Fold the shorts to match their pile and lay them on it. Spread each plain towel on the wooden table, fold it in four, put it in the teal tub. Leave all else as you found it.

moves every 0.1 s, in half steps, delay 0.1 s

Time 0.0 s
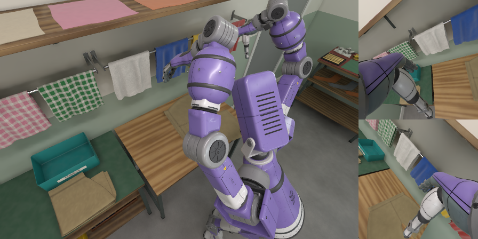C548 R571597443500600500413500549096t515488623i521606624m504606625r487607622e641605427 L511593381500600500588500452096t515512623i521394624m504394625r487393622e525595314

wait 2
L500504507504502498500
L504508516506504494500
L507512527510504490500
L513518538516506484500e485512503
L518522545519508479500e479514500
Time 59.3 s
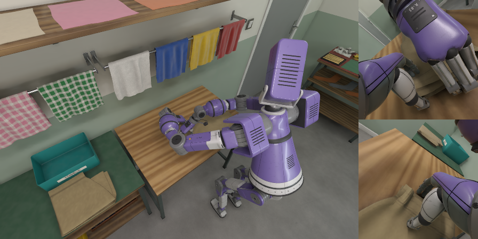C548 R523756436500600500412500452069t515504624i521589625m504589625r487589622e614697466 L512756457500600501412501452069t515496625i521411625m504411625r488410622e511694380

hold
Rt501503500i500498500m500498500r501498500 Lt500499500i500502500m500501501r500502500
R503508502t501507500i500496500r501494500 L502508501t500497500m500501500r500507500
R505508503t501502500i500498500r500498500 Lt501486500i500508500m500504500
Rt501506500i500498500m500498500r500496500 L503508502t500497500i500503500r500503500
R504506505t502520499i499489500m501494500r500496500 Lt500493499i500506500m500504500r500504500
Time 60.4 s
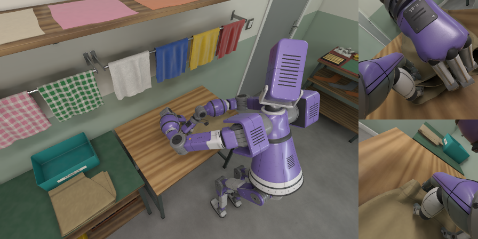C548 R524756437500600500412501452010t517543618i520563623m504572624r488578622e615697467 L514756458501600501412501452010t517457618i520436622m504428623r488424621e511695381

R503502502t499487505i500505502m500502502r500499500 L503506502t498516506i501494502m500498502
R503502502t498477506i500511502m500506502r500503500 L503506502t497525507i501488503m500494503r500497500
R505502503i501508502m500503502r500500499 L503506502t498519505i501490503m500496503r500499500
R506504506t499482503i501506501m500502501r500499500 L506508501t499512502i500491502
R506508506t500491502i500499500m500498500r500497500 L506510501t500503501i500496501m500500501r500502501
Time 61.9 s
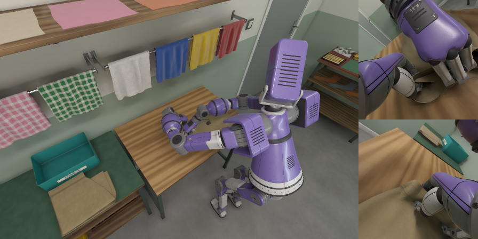C548 R527756439499600500412500452000t516546619i521562623m504561623r488563622e619698470 L517756460500600501412501452000t517454619i521441623m504440623r488440621e511695382

R509508505r500497500 L506508501t503478489i499519493r500503500
R507510504t503522488i499481493m500491497 L506510501t503477488i499519492m500508497
R507510504r500498500 L505510503i499520492m500508497r500502500
R507510504t503523488i499481493r500498500 L505508503t502476487r500502500
R507510504t503523487 Li498521491m500508497
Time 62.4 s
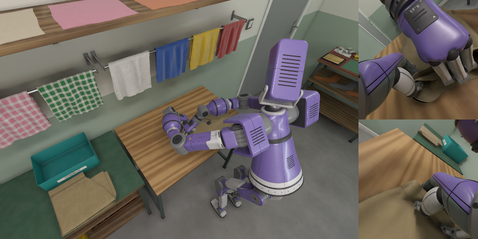C548 R528756439499600500412499452000t516546620i521561624m504561624r488560622e620699471 L518756460500600501413501452000t517454620i521441625m504443623r488443621e511695382

Ri499480492m501490496 Lr500502500
Rt504524487 Lm501508497
R503508502 Lt504475486
hold
Ri500479492m500490496r500498499 L500508500
R502510501 Li503522491
Lt504475486
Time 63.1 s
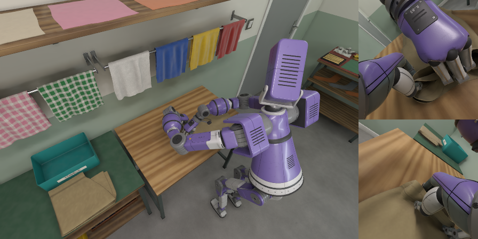C548 R529756440499600500412499452000t516547620i521562624m504561624r488559622e620699471 L518756460500600501412501452000t516454620i516441625m504443624r488446622e511695382

Rt503524486r500498500 Lm500508496r500501500
Lt501475486m500509496
L498508499i492520491r500501500
Rm500490496 Lr500501500
R503508502 L498506499t500475486
R505506503 L500504500r500501500
R507500504m501490496 L502498501
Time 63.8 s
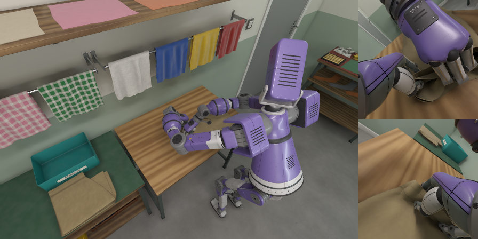C548 R529756440499600500412499452000t517547620i523561625m504560624r487557622e620699471 L519756461501600501412501452000t520453620i528443625m504445624r488447622e512696382

R509494505 L505492503t500475485
R510488506t503525486i497479492 L509488505i491521491
R510482506m501490496 L511482504m500507497
R510480506r500499500 L511480504
R510478506t503526485i496479491m500489495r500498500 L510478506t503475485i495523489m501507497r500501500
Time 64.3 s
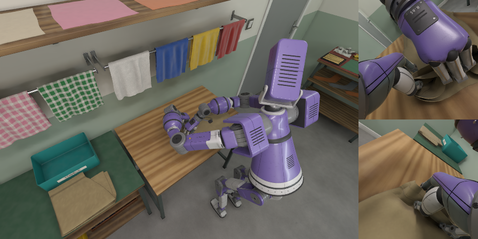C548 R531754441500600500412500452000t517547620i524561625m504560625r487557622e622698473 L520753461500600500412500452000t517452620i524442626m504447623r488448622e511695382

R511478504 L509480508t503474485
R512480507 L511478509
R510480506i498478491 L512480507
R509480505 L510482506
R509484505 L509484505i495524489
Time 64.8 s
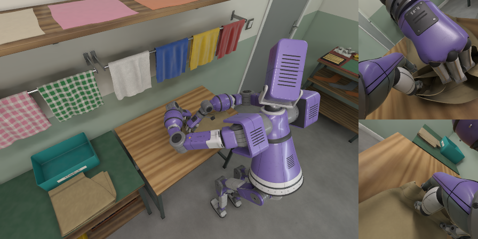C548 R534748443500600500412500452000t516547620i523561625m503560625r487555622e625696477 L523747463500600500412500452000t517452620i524442626m505447623r488449622e511693383

R507488504 L507488504
R503492502 L503492502r500501500
L502496501
hold
hold
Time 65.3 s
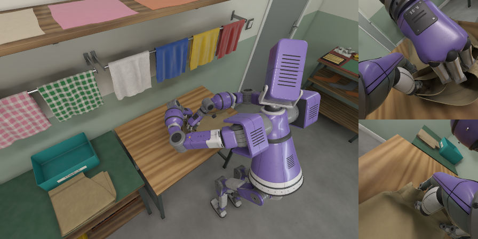C548 R535745444500600500412500452000t516547620i526559625m503560625r487555622e626694478 L525744464500600500412500452000t516452621i523441626m504447623r488450622e510693383

hold
R508494502 L505494503499500502500
R513486505499498502500 L512486507
R519476511498498503500 L519476511498500503500
R524468514498500503500 L522470513498498503500
R528458516497500505500 L528462516497498505500
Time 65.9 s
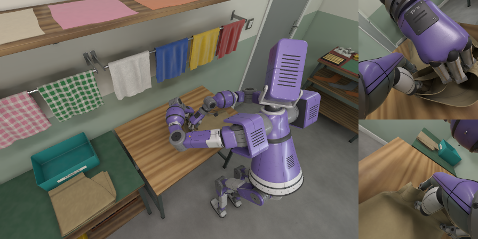C548 R539741445498600499413498451000t516547620i526559625m503560625r487555622e629694480 L528740466498600499413498452000t516451621i523441626m504447623r488450622e510692384

R529456517495500504500e533480526 L529458517497500505500
R529454517495500504500 L529454517497500505500
R529452517497500505500 L529452517497500505500
R532452516497500505500 L530454515497500505500
R532454516 L531456518497500505500
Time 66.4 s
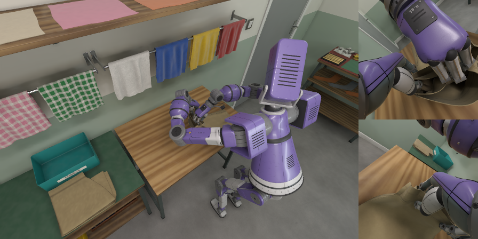C548 R546728450493600497413492452000t516547620i526559625m503560625r487555622e639689487 L535728470493600496413492451000t516451621i523441626m504447623r488450622e510688390

R531458518498498503500 L531458518497500505500e502478533
R531458518497498505500 L531460518497500505500
R533464519495500504500 L531464518497500505500
R533468519495500504500 L533468519497500505500
R535474520497500505500 L535474520497500505500
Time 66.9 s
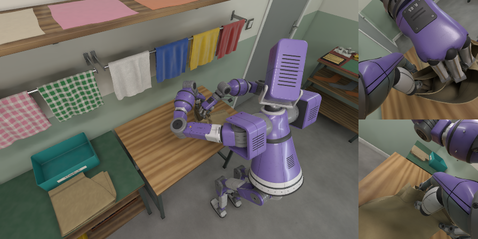C548 R555717455489599494414487452000t516547620i526559625m503560625r487555622e649686492 L544717475488599493414486452000t516451621i523441626m504447623r488450622e511684399

R536478521497500505500 L536478521497500505500
R540484523495500504500 L539484520496500507500
R542490524494500506500 L542490524496500507500
R544492523495500509500 L545494526498500508500
R548496525495500509500e565500499 L549494526497500510500
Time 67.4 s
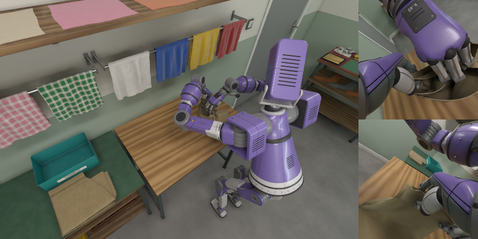C548 R566712461483598490414480452000t516547620i526559625m503560625r487555622e663685493 L554713481482598490415480452000t516451621i523441626m504447623r488450622e515681410

R548498528495500509500 L548496528495500509500
R545502526495500509500 L545500526495500509500
R542506524495500509500 L542506524496500507500
R540512523496498507500 L540512523499500506500
R540518523496498507500 L538518522499500506500
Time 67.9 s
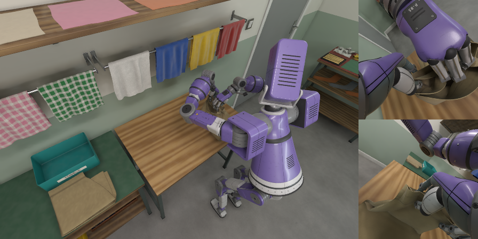C548 R578713467474596486417470453000t516547620i526559625m503560625r487555622e680687491 L567713488475596486416471453000t516451621i523441626m504447623r488450622e523679423

R538524522493500508500 L536522521497500505500
R536528521493500508500 L536528521497500505500
R537532519496500507500m501489495 L536532521498500508500e532500528
R537536519496500507500 L537536519498500508500
R536540521495500509500 L535538520497500505500
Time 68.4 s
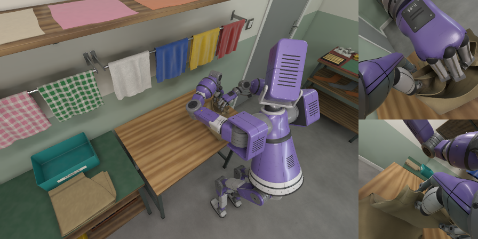C548 R588720473467593481419462454000t516547620i526559625m503560625r487556622e693690486 L577720493469593483419464454000t516451621i523441626m504447623r488450622e532680431

R535542520495500509500 L533542519497500505500
R533544519496500507500 L533544519499500506500m500508496
R533546519496500507500 L536546518497500505500
R534546517495500509500e524510479 L533546519497500505500
R536546518495500509500 L533546519498500508500i497525489
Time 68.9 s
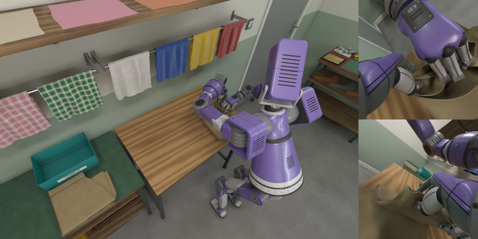C548 R597732478460589477423454456000t516547620i526559625m503560625r487555622e702694479 L586732498464591479420459455000t516451620i523441626m503447623r488450622e543683437

R536548521496500507500 L535548520498500508500
R535546520496500507500 L536546518497500505500t504474485e547496523
R534542517496500507500 L533542519497500505500e546482524
R530538515496500507500 L529536517499500506500e547484523
R529534514496500507500 L528532516500500504500i498526488e548496516
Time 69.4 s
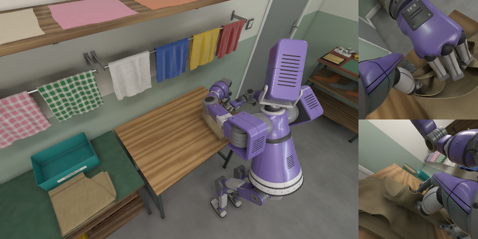C548 R606744483453584473426446459000t516547620i526559625m503560625r487556622e706698474 L595744503459588476423452457000t515451621i522441626m503447624r488450622e557683443

R522526513497500505500 L522526513500500504500t505474484
R516518509 L516518509
R507508504 L507508504
R503502502500500500500 L502502501
hold
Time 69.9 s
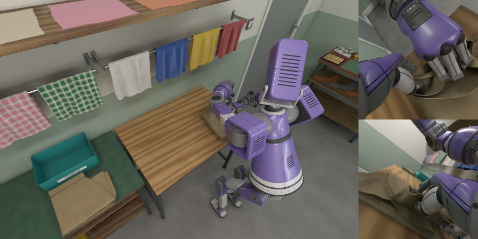C548 R610749486450582472428443460000t516547620i526559625m503560625r487556622e706701471 L599749506456587476425450457000t515451621i522441626m503447624r488450622e566683446

hold
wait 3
R502502501 L503502502
R506504501 L505504503499500497500
R508504502 L507504504
R507504504 L507502504502500497500
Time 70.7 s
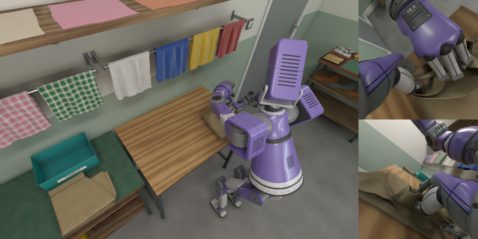C548 R611749486450582472428443460000t516547620i526559625m503560625r487556622e706701471 L600750506457587476424451457000t515451621i522441626m503447624r488450622e567683446

R508504502 L505502503
R508504502 L505504503502500497500
R509506505 L507504504
R507504504501502503500 L505504503501500498500
R504502500 L503502502501500498500
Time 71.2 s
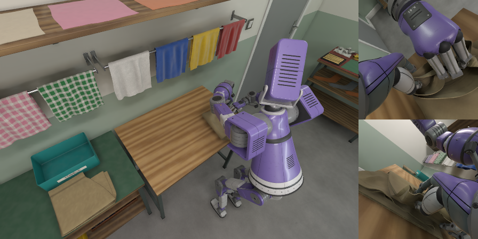C548 R613750487450582472428443460000t516547620i526559625m503560625r487556622e707701471 L602750507460588477423453457000t515451621i522441626m503447624r488450622e568684446

R503500499500500500500
hold
hold
R502498501501500498500t503521489i494483493m502490496 L500500500501500498500t504477487i498524490m502507497
R502498501502500497500t503518491i494485494m502491497 L500498500502500497500t502490495i498515494m501502499r500496500
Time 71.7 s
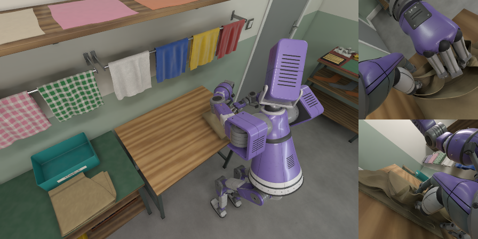C548 R614751487450582472428443460000t516547620i526559625m503560625r487556622e707701470 L602751507460589477422454457000t515451621i522441626m503447624r488450622e568684446

R502498501502500497500t502511496i496488496m501493498r500500499 L500498500502500497500t500508502i499504498m501496501r500492500
R502498501502500497500t501497501i498495498m500498499r500504500 L502498501502500497500t500513503i500502499m500495501
R501498503503500495500t501486504i499501500m500502500r500507500 L502498501503500495500t498519504i500498499m500491502r500492500
R501498503503500495500t501486503i499500500m500501500r500504500 L502498501503500495500i500499500m500495501r500497500
R502496501502500497500t501484502i499506500m500506500r500506500 L502498501502500497500t500509501i500494500m500494500r500494500
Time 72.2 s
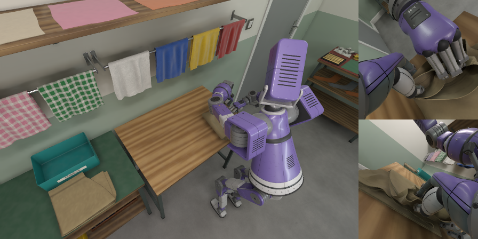C548 R614750488453584474426446459007t515538624i521560625m504560625r487561622e708700471 L603750507464591480420459456012t515467624i521440625m504439626r488440621e566685445

R502498501502500497500t500494501i500502500m500502500r500502500 L502498501502500497500t500501500i500498500m500499500r500498500
R502498501500500496500t500494500i500506500m500506500r500506500 L502498501503500495500t500503500i500494500m500495500r500494500
R502498501500500496500t500498500m500504500
L500500500501500498500
L500500500
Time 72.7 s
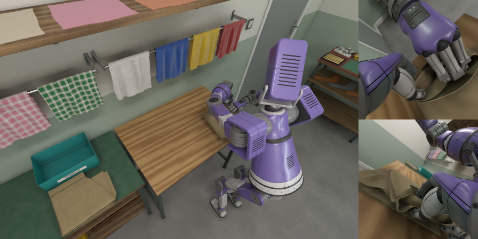C548 R615750488456586475424450458026t515526625i521567625m504567625r487568622e708698472 L603750508467593481419462455025t515473625i521433625m504433625r488433621e563685444

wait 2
R500498500501500498500 L500498500
R505494503502500497500 L503494502502500497500
R512488507503500495500 L510488506505500491500
R522482513505500491500 L517482510508500486500
R529478517507500488500 L521478512510500483500e482492499
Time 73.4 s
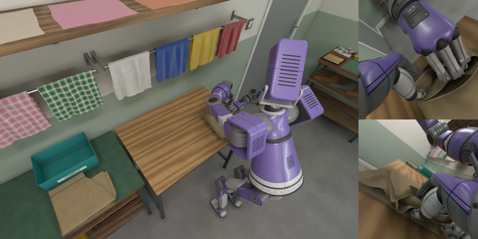C548 R616749489458588476423452458027t515526625i521567625m504568625r487568622e709697472 L604749508470594483418466454026t515474625i521433625m504433626r488433621e562685444

R529472517511498485500 L521472512512500479500e473486498
R525468512510500483500t500498500i500502500m500502500r500502500 L517468510513500478500t500501500i500499500m500499500r500499500e468488495
R512464503508506482500 L510466503511500481500t500502500i500498500m500498500r500498500e467492490
R501460494508510482500 L498462499509500484500t500501500i500499500m500499500r500499500e463494488
R494456487509512480500t500497500i500503500m500502500r500502500 L490458494507500488500t500504500i500497500m500497500r500496500
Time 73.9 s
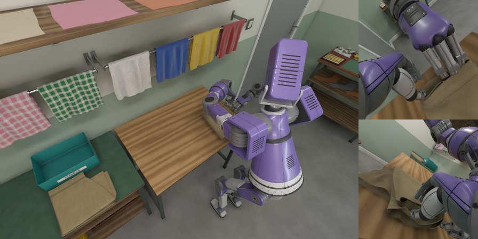C548 R623741492471595485417467455029t515525625i521569625m504569625r487570622e714687473 L610741511487599493414486452028t515474625i521432625m504432626r488432621e555683443

R487456483509514480500t500498500i500502500 L484456491504500489500t500502500i500499500m500499500r500498500
R487456483508514482500t500496500i500503500m500504500r500504500 L483458490504500489500t500504500i500496500m500496500r500496500
R487460483507512483500t500498500m500502500r500502500 L484462491505500491500t501501500i500499500m500499500r500499500
R491470488505510487500t500497500i500503500m500503500r500503500 L490472494504500493500t501503500i500496500m500496500r500497500
R493478492503508490500 L493478496
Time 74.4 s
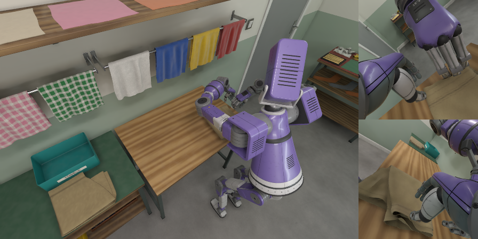C548 R621729489488599495408487464037t515521625i521573625m504573625r487573622e716680475 L606730509498600499413498451035t515478625i521428626m504428626r488427622e545681439

Ri500501500 L497490498499500497500i500498500
R498496499
hold
L500500500
L498500499
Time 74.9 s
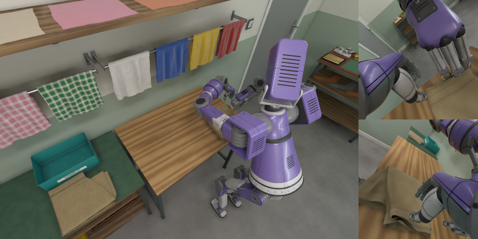C548 R620726488492600497406492467040t515519625i521574625m504575625r487575622e715679476 L606727509500600500413500451040t515480625i521426626m504425626r488425622e543681438

R497500501500506500500 L491500499
R497500501500512500500 L483500502500498500500
R496500500500520500500 L472500500501496498500
R493502500500526500500 L463502500503494499500
R493502500500530500500 L456502500503492499500
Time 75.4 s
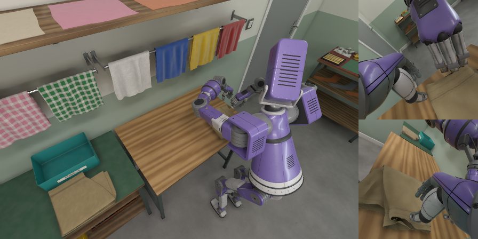C548 R619726488492600498403492479040t515519625i521574625m504575625r487575622e716678475 L601727509501600501414501449040t515480625i521426626m504425626r488425622e541681436

R493500500500534500500 L451500501502492497500
R493500500502536501500e507488495 L449500500502492497500
R492500502502536501500 L448500502501492498500
R492500502500536500500 L448500502501492498500
R491502499500534500500 L449502500501492498500e476498481
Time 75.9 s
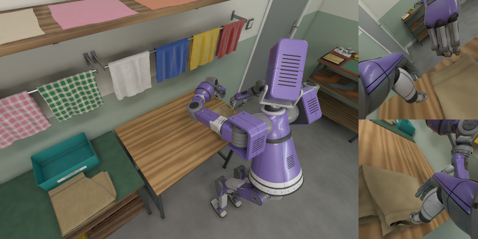C548 R617727488492600501401492511040t515519625i521574625m504575625r487575622e718676474 L587727509503600503418504443040t515480625i521426626m504425626r488425622e534682431

R490500501500536500500 L451500501502492497500e476496481
R490500501500536500500 L451500501502492497500
R490500501500534500500 L453500501501494498500
R490502501500536500500 L456502500501494498500
R488500500500536500500 L459502499501492498500
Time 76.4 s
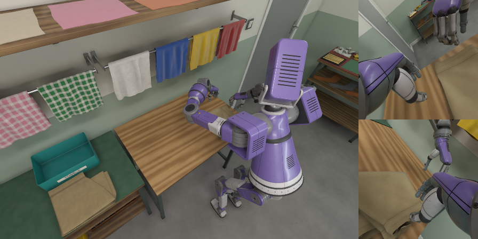C548 R615727489493600504410492543040t515519625i521574625m504575625r487575622e716680475 L574727510505600504422507438040t515480625i521426626m504425626r488425622e528682426

R488500500500536500500 L462502499501492498500t500501500
R487502502502536501500 L464500498501492498500
R486502501502534501500t500498500i500501500m500501500r500501500 L469500498501492498500t500502500i500499500m500499500r500498500
R484502500502534501500e454536515 L471502497504492498500
R481504501503534499500i500502500m500502500r500502500 L474504497504490498500i500498500m500499500
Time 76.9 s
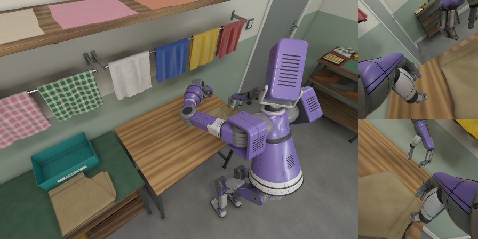C548 R611727489493600507429491570042t515518625i521575625m504575625r487576622e708690477 L564727509506600506427509432041t515481625i521425626m504425626r488424622e524683421

R477504500503534499500t500499500i500502500 L476504498501490498500t500502500m500498500r500499500
R475504499503536499500t500498500i500502500m500502500r500502500 L478504499501492498500r500499500
R475506499504536500500i500502500r500502500 L478506499503492499500t500502500i500498500m500498500r500498500
R472506500504536500500t500498500m500502500 L479506497503492499500
R470506499503534499500t501498500i500502500r500502500 L480506495501490498500t500502500i500497500m500498500r500497500
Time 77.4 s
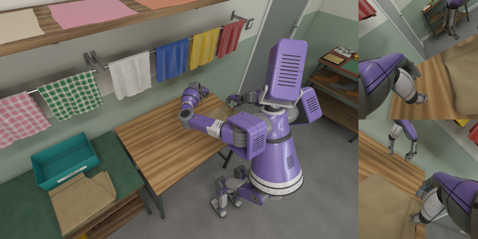C548 R605728489496599511457488590046t514516625i521578625m504578625r487578622e691702480 L558728509507599509433512426046t515484625i521423626m504422626r488422622e521685417

R469506498502532501500t501498500i500502500m500502500 L481506496501490498500i500498500r500498500
R473506498502526501500t500498500i500502500m500502500r500502500 L487504499503494499500t500503500i500498500m500498500r500498500
R478504499503520499500e452502507 L489504498503496499500
R472502493502514501500e454444547 L492504498501496498500
R480504495500516500500t500498500i500502500m500502500r500502500e455384578 L491504499501496498500t500501500i500499500m500499500r500498500e492496493
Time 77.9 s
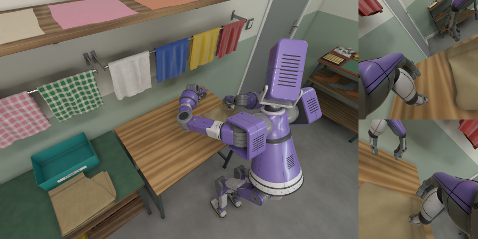C548 R597730489498599514481486597051t515514625i521580625m504580625r487581622e673708480 L554730508508599511439514422052t515487625i521420626m504420626r488419622e519686414

R486508504501526498500e442374568 L487506499501494498500t500501500i500498500m500498500
R478508506501534498500e421388544 L483506497503492499500t500501500
R469506501502536501500t500498500i500501500m500501500r500501500e408408523 L481508496503490499500t500502500i500498500m500498500r500498500
R468504500502536501500t500498500i500502500m500502500r500502500e413430507 L481508496501490498500t500502500
R472504500502532501500e426452496 L485506498501492498500t500502500i500498500m500498500r500498500
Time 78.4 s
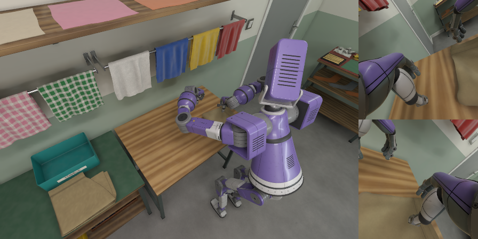C548 R591732489502599516508484598056t515511625i521582625m504582625r487583622e654680494 L550731508508599513445516418056t515488625i521418626m504418626r488417622e517686411

R474504501502530501500t500498500i500502500r500502500e436466491 L485504498503494499500t500502500
R479502500502524501500e453478489 L488504497503494499500
R487502499500516500500e470486492 L492504498
R493502500500508500500 L496502500
hold
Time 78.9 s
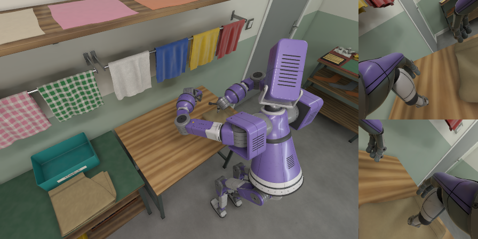C548 R586733489505598517530482594060t515509625i521584625m503584625r487585622e639671492 L547733507509598515449517416059t515490625i521416626m504416626r488416621e516686408

hold
hold
hold
B498502496
B494508489
L499500497 B490515480
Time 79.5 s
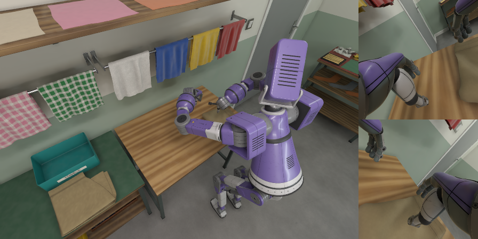C548 R586733489505598517531483594060t515509625i521584625m503584625r487585622e639671492 L547733508509599515448517416059t515490625i521416626m504416626r488416621e516686408

B487522473
B484527467
B481531461
B479533458
B478536455
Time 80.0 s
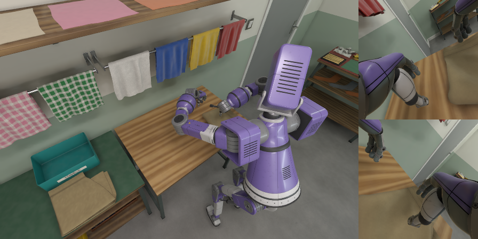C548 R591733480507598516542483589060t515509625i521584625m503584625r487585622e643671478 L555733502510599514438517423059t515490625i521416626m504416626r488416621e512686408

B479535456
B480534457
B482530460
B484525467
B487521473
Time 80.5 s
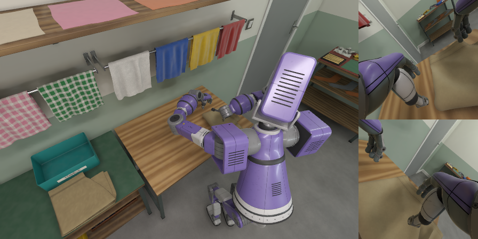C548 R596732466510598515555482581060t515509625i521584625m503584625r487585622e647671456 L563732495513598512427517434059t515490625i521416626m504416626r488416621e507686409

B490516480
B495508489
B498503495
B499504496
B498509493
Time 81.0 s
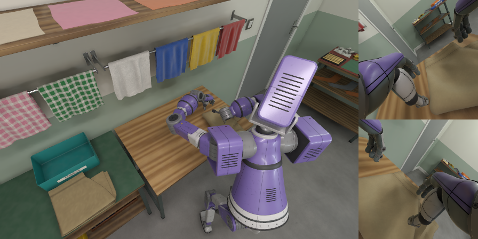C548 R597733462510598514560483578060t515509625i521584625m503584625r487585622e648671447 L567733492513598511423517438059t515490625i521416626m504416626r488416621e504686409

B496516488
B494521482
B493526478
B493529476
B492532473
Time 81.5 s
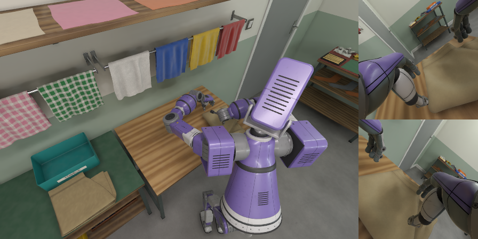C548 R594733458511598514564483575060t515509625i521584625m503584625r487585622e645671441 L566733490514598510420517443059t515490625i521416626m504416626r488416621e499686411

B491535471
B491536470
B491536470
B492535470
B492533471
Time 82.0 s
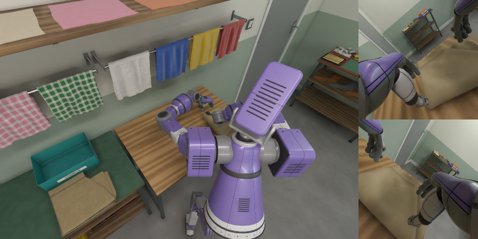C548 R588733451513598512572483567060t515509625i521584625m503584625r487585622e637671429 L563733486515598509414517452059t515490625i521416626m504416626r488416621e489686414

B492531473
B493528476
B494524480
B495519484
B497513489
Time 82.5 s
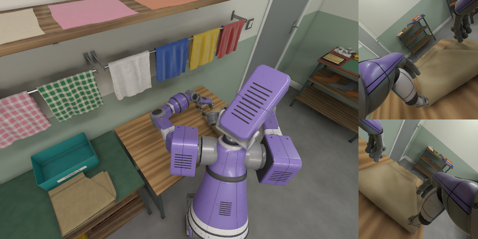C548 R583733446514598511578482560060t515509625i521584625m503584625r487585622e629671419 L561733483516598507410517460059t515490625i521416626m504416626r488416621e481686419

B498508493
hold
hold
hold
R502508501 L502508501
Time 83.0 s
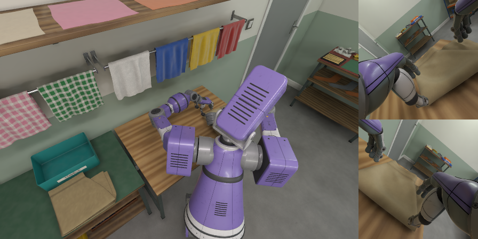C548 R582733445514598511579482558060t515509625i521584625m503584625r487585622e627671416 L561733482516598507409517462059t515490625i521416626m504416626r488416621e479686420

R501516503499498502500e499492502 L502516501
R501524505e495484504 L505524503499500502500
R503528506499496502500e494484503 L507530504
R505536507497496501500e496488502 L506536506498500503500
R505540507496496502500e497500501 L506540506
